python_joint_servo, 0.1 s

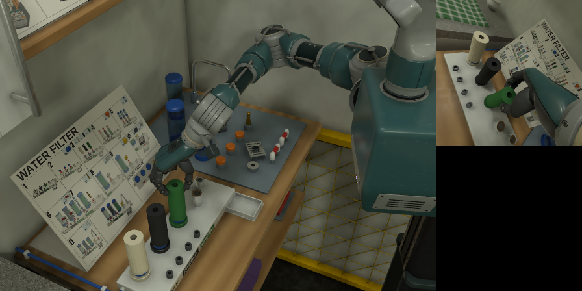R joints 71 52 -86 121 43 -65 60, 501 -85 157, -1 1 -100, 95 30 -1, 37, tips 16 19 124, 25 70 125, 6 71 126, -10 43 56, -22 42 51. Torso joints 801. Base. Camera 282 708 962, 10 -76 -64, -99 -12 -2
arm.servo_j([1.235, 0.905, -1.501, 2.110, 0.755, -1.135, 1.039])
arm.gripper.move(0.037)
arm.move_thumb(0.016, 0.019, 0.124)
arm.move_index(0.025, 0.070, 0.125)
arm.move_middle(0.006, 0.071, 0.126)
arm.move_ring(-0.010, 0.043, 0.056)
arm.move_little(-0.022, 0.042, 0.051)
torso.move(0.801)
base.move(0.000, 0.000, 0.000)

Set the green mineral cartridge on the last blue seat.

arm.servo_j([1.255, 0.909, -1.488, 2.121, 0.784, -1.152, 1.030])
arm.gripper.move(0.039)
arm.move_thumb(0.016, 0.019, 0.125)
arm.move_index(0.025, 0.073, 0.125)
arm.move_middle(0.006, 0.072, 0.125)
arm.move_ring(-0.010, 0.044, 0.056)
